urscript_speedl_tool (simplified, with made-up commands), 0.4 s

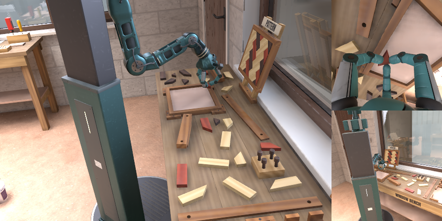R 141 614 1325, 0 100 -1, -100 0 -8, 15, tips 0 -17 136, 13 7 136, -14 8 137. Base. Camera 1479, -5 48 88, 100 10 0

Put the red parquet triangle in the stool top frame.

speedl(in_tool([0.004, 0.000, 0.000, 0.00, 0.00, 0.00]), a=5)
rq_move(234)
set_thumb([0.000, 0.000, 0.000])
set_index([0.000, 0.000, 0.000])
set_middle([0.000, 0.000, 0.000])
set_base([-0.003, 0.000, -0.010])
